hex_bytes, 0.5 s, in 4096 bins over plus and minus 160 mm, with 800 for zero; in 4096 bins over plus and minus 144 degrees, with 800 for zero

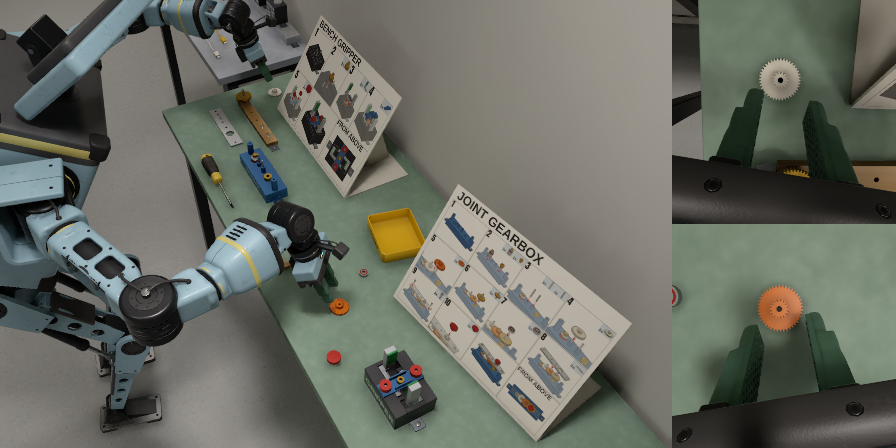R -16 1117 838, 36 93 -9, -21 -2 -98, 33. L -207 1106 1618, 32 94 10, 30 0 -95, 32. Base. Camera 1184, 0 74 68, 100 0 0

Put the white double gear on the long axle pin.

800800800800800800B2E80E7CD858800800800B6A800800800
